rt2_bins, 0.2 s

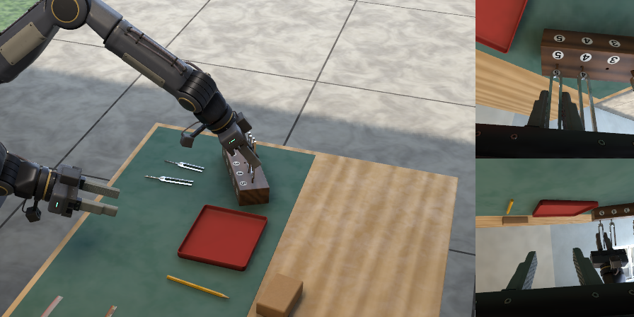R 485 91 128, 86 40 -33, -42 91 0, 50. L 684 382 109, 50 31 -81, -53 84 -1, 18. Camera 1181 -1035 1084, -30 78 -54, 93 37 2

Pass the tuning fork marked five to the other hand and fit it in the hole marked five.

0 128 128 128 128 128 128 138 128 128 128 127 129 128 186
